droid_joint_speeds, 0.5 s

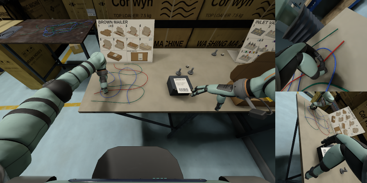R joints -12 94 19 138 110 -60 17, 326 -281 1052, 0 -1 -100, 71 71 0, 81, tips 12 -10 103, 18 90 104, 4 89 105. L joints 68 28 -54 38 145 -142 -85, 506 208 877, 0 0 -100, 96 29 0, 0, tips 14 -32 91, 16 -44 91, 5 -37 56. Torso joints 291. Base. Head 0 49. Camera 108 -2 1411, 60 0 -80, 0 -100 0

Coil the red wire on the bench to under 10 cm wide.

[-0.02, -0.02, 0.02, 0.01, 0.00, -0.01, 0.00, 0.00, 0.000, 0.000, 0.000, 0.000, 0.000, 0.000, 0.000, 0.000, 0.000, 0.03, 0.11, -0.05, 0.19, 0.18, -0.07, 0.18, 0.99, 0.001, -0.001, -0.002, 0.000, 0.000, 0.000, 0.000, -0.002, -0.001, 0.000, 0.000, 0.000, 0.000, 0.00, 0.00]
